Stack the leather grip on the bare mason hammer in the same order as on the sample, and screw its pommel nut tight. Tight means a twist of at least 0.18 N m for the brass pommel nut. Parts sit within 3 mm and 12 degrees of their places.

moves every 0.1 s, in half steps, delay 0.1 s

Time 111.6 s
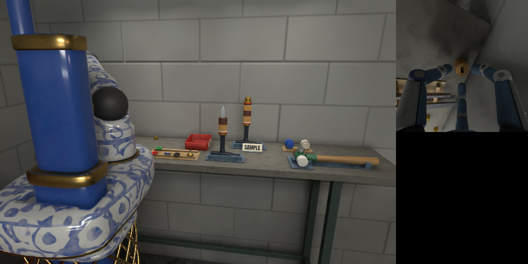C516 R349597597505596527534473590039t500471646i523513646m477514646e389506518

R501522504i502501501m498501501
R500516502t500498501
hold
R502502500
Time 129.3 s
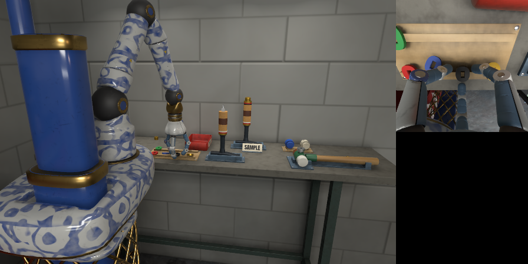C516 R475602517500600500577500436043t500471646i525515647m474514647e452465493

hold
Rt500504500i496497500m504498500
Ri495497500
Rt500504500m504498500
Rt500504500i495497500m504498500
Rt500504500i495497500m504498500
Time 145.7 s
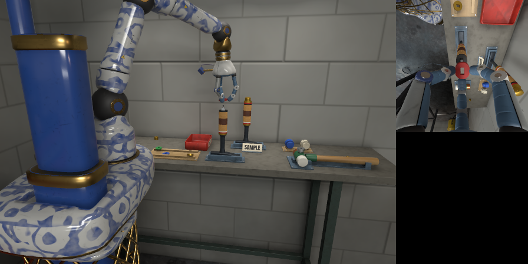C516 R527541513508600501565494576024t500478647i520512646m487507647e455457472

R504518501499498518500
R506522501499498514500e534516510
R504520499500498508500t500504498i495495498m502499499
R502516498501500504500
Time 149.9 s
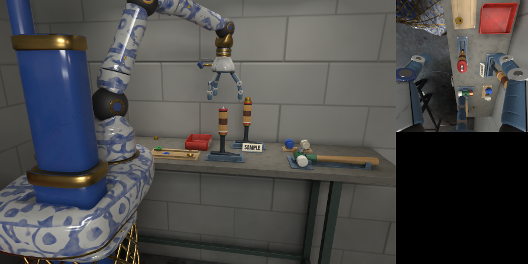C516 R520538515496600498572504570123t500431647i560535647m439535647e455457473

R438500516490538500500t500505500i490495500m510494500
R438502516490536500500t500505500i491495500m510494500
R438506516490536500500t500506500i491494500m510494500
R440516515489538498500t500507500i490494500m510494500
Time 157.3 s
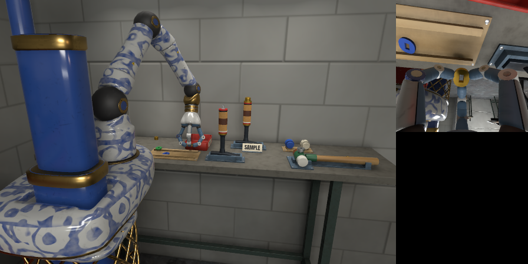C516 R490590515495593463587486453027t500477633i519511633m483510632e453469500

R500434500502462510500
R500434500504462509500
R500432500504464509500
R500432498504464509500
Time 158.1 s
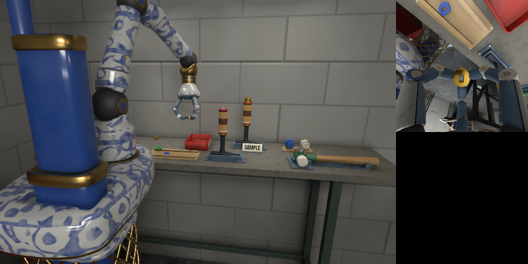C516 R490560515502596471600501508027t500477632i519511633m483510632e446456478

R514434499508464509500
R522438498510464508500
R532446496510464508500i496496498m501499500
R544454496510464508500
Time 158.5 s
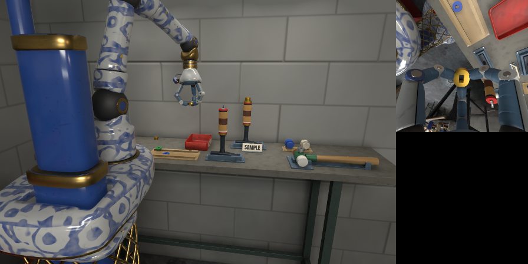C516 R494546515503598479593505536027t500477632i519511633m483510632e444454470

R554468496512464508500
R562480494512464508500
R566490494512466508500
R568496495514466508500
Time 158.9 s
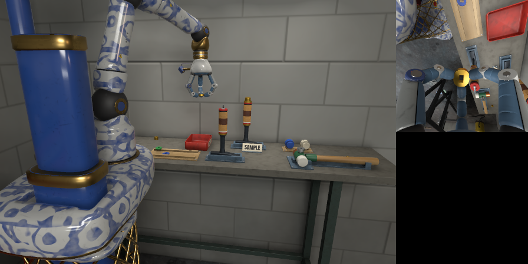C516 R507539515501599488579507561027t500477632i519510633m482510632e448455471

R566500496514466508500
R564504494514466508500
R558512495513474506500
R546520495509484502500
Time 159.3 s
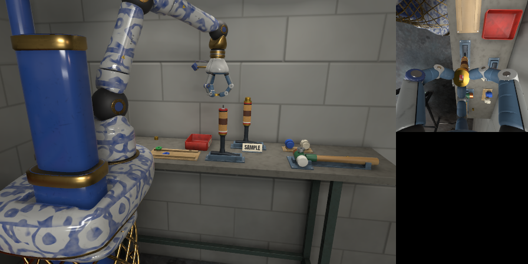C516 R521540514495600498561504579027t500477632i519510633m482510632e458458474

R526522497504492499500
R510518500
R502512500
R500508500500500500500
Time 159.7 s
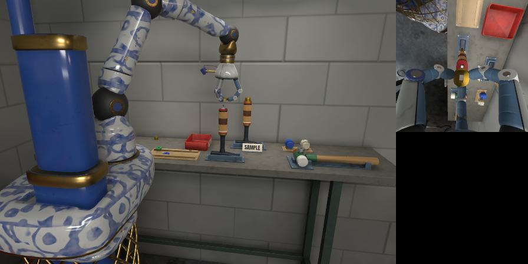C516 R526544514495600501557502582027t500477632i519510633m482510632e461460475

hold
R498502500
hold
R500500500
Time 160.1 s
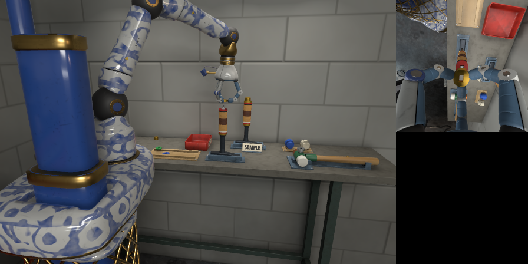C516 R526545514495600501557502582027t500477632i519510633m482510632e461460475

hold
hold
R500508500500500498500
R500516502499500496500
R500518502
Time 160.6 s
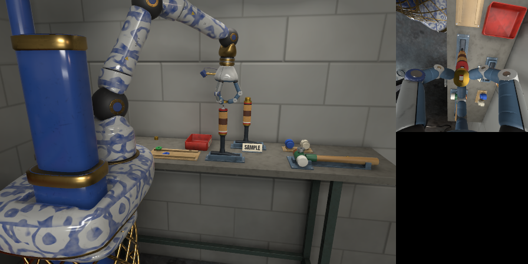C516 R526547514496600501557502582027t500477632i519510633m482510632e461460476

R500516500
R500516498
R500516500
R500514500
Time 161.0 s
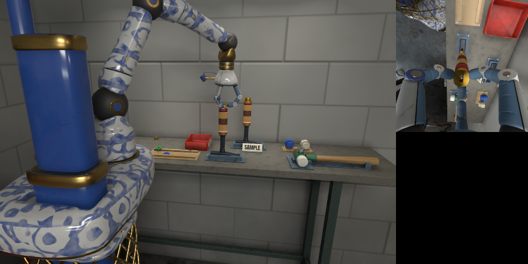C516 R526551514497600501557502582027t500477632i519510633m482510632e461460476

R500512500
R500508500
hold
hold
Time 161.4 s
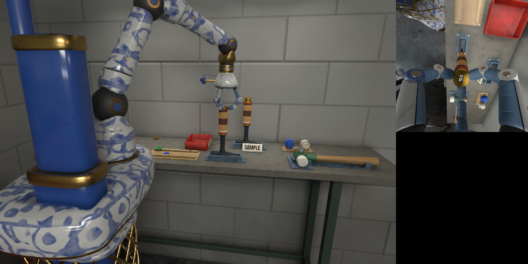C516 R526553514497600501557501582027t500476632i518510632m482509632e462461477

Rt500503499i498497500
R500500500t500501500i499499500m501500500
R500498500t500499500i501500500m499500500
R500498500t500499500i501501500m499501500
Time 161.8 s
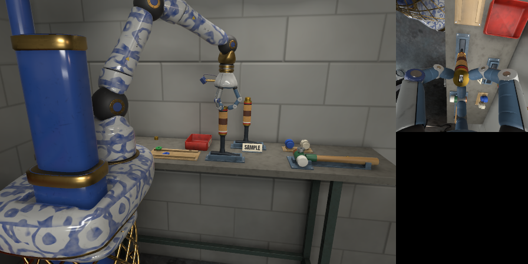C516 R526552514496600501557501582028t500476633i519511632m482509633e462461477

R500492500t500498500i502501500m498501500
R500482500t500498500i502501500m497502500
R500460498t500495499i505503500m494504500
R500440498t500494499i507504500m493505500
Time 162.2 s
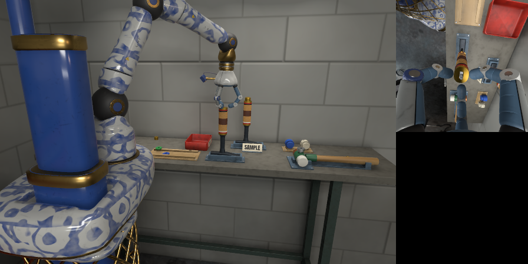C516 R526548514497600501557501582035t500473633i521512632m478511633e461460476

R500440500t500496500m494504500
R500456500
R500476500
R500492500
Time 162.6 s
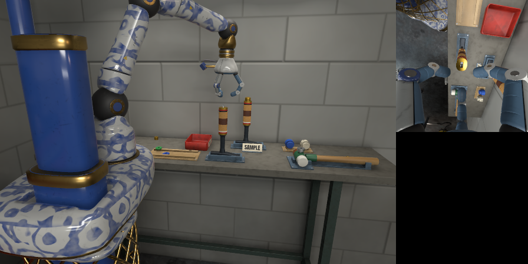C516 R526538514497600501557501582046t500468633i527515632m473515633e459459474

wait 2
Rt500498502i502501503m498501502
Rt500488509i511507510m489507509
Rt500472514i527516515m473516515
Rt500461512i535520512m465521512
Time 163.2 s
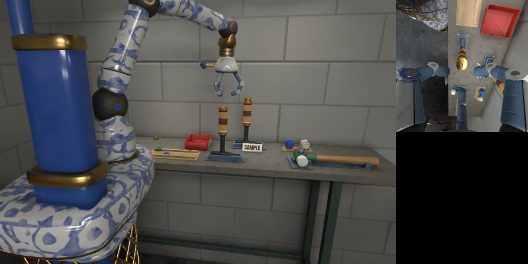C516 R526538514497600501557501582062t500461639i534519639m466519639e459459474

Rt500463504i531518504m469518504
Ri519511499m481511499
Rt500489498
hold
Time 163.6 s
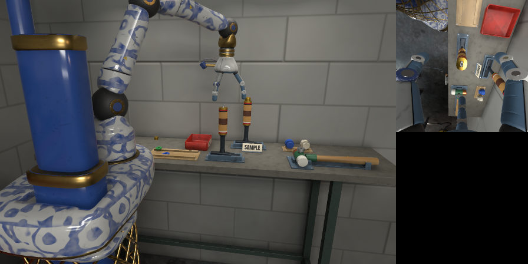C516 R526538514497600501557501582142t500420647i569540647m431540647e459459474

Rt500499500
hold
R489500506500498500500t500511500i495497500m505497500
R470500516500494500500t500513500i490494500m510494500
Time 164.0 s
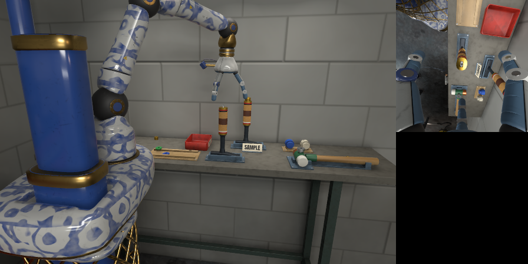C516 R526538514497600501557501582142t500418647i571541647m429541647e458459474

R446502528500488500500t500511500i490494500m510494500
R424504541502482500500t500507500i491495500m509495500
R413508545502478500500t500506500i490495500m510494500
R409514544500476500500t500505500i490495500m510494500
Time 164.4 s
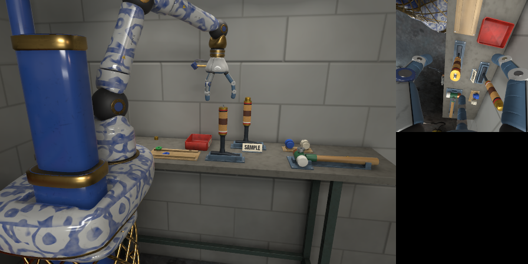C516 R513539521497600501548501588118t500433647i558534647m441534647e451456472

R409520544500476500500t500505500i491494500m510494500
R409524544500476500500t500506500i491494500m510494500
R408526542500476500500t500507500i490494500m510494500
R410530541500476502500t500508500i490495500m510494500
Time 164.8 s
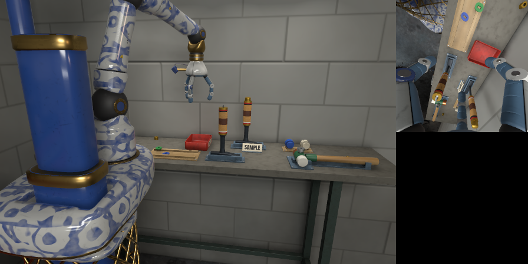C516 R492543530498600500530501595095t500440647i547527647m454526647e444454470

R412534541502476502500t500508500i490494500m510494500
R412534541502476500500t500508500i490494500m510494500
R410532539500474500500t500508500i489494500m511494500
R410534539500474500500t500510500i490494500m510495500
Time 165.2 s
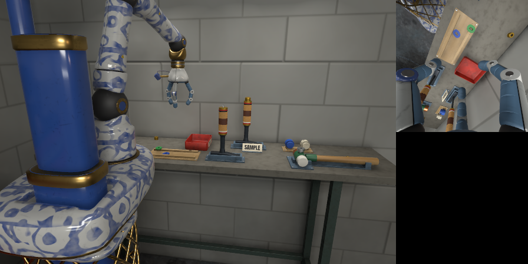C516 R472551539498600500512500599070t500450647i535520647m466520647e441454473

R410534541502476502500t500512500i495497500m505497500
R410532541502476502500t500512500i496498500m504498500
R412534539500476500500t500509500i499499500m501499500
R412534539500478500500t500503499i493496498m506496498
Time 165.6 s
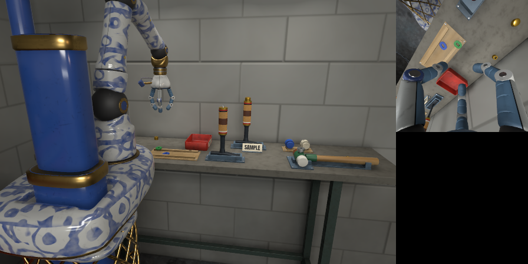C516 R452559548499600500493500600050t500464647i527516647m473516647e439456480

R412534539502476500500t500502500i499499500m501500500
R410534539502476500500t500502499i498499499m502499499
R410532541500476502500t500506499i496498499m504498499
R412534541500476502500t500501500i501501500m499501500
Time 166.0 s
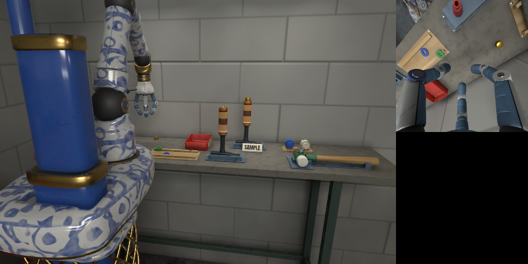C516 R432566556499600499475500597043t500468646i524514646m476514646e435460490

R416538542502476500500t500502499i498499499m502499499
R421546543502476500500t500500501i503502501m496502501
R433556545502476500500m497501501
R452564546502476500500
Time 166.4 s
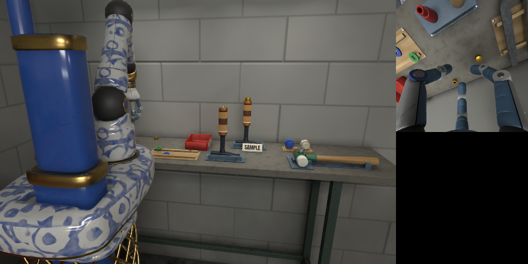C516 R414576566500600499457501590041t500470646i524514646m476514646e430468503

R469562539502478500500
R487550529502484500500
R497534519502490502500
R500520510
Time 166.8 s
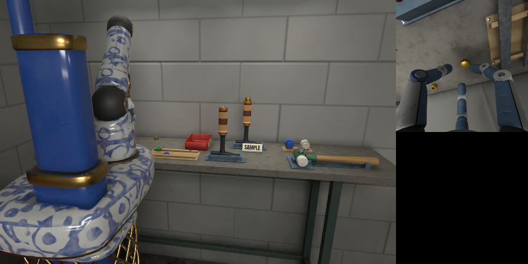C516 R408588573500600500445501583043t500470647i525515647m474515647e428477512

R501512506
R501508504
hold
hold
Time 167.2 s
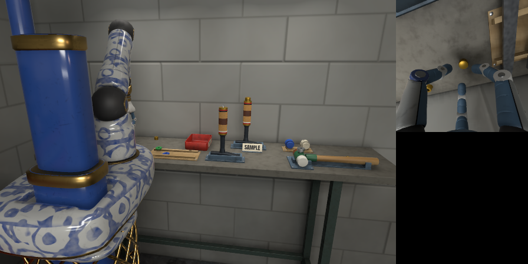C516 R408591575500600500444500583043t500470647i525515647m474515647e428478514

hold
R502500500
hold
R502500500
hold
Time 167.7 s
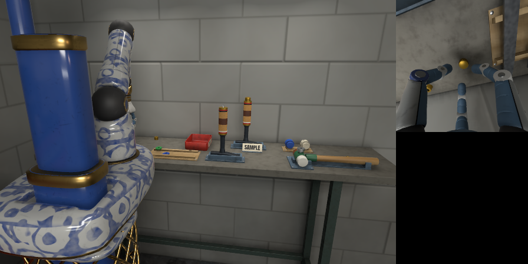C516 R408591575500600500444500583043t500470647i525515647m474515647e428478513

hold
R498516500
R496536501500500498500
R496544503
R498544502
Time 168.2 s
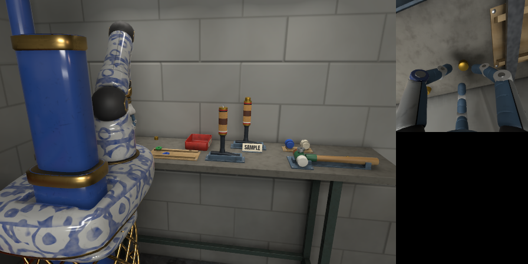C516 R407596575500600500444500583043t500470647i525515647m474515647e427482516

R500534500
R500520500
R500510498
hold
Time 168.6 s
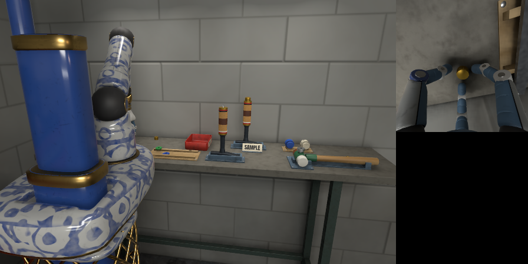C516 R407603575501600500444500583043t500470647i525515647m474515647e426484519

hold
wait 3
R498498500
hold
hold
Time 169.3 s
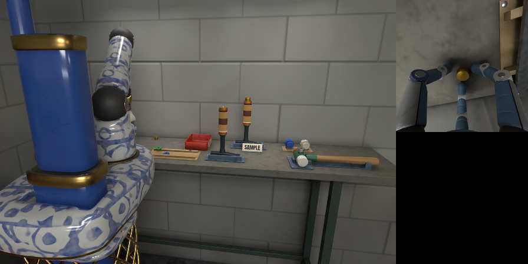C516 R407603575501600500444500583043t500470647i525515647m474515647e426484519

hold
Rt500506500i496497500m505498500
hold
Rt500506500i496497500m505498500
Rt500506500i495498500m504497500
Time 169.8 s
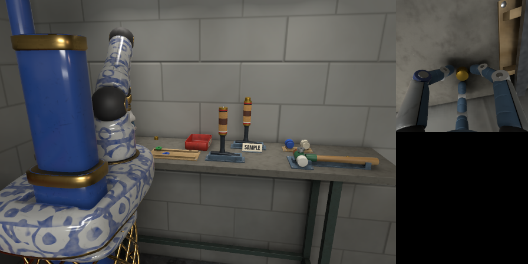C516 R407603575501600500444500583033t500476647i522512647m478513647e426484519

Rt500506500i495498500m504497500
Rt500506500i495498500m504497500
Rt500506500i496497500m505497500
Rt500501500i500499500m505497500
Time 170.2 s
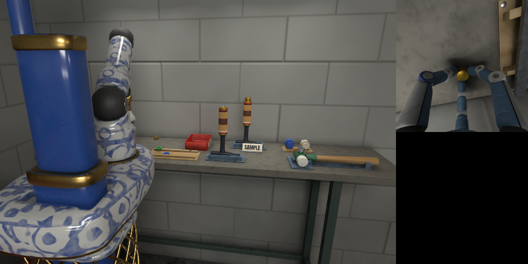C516 R407603575501600500444500583023t500482647i518511647m482510647e426484519

Rt500503498i497497498m503498498
Rt500507497i491495496m507496496
Rt500509496i489494495m508495495
hold
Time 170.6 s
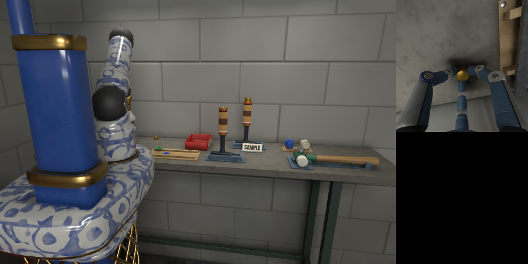C516 R407603575501600500444500583021t500483647i517510647m483509647e426484519

Rt500507497
hold
hold
R500480498
R499456494500498500500
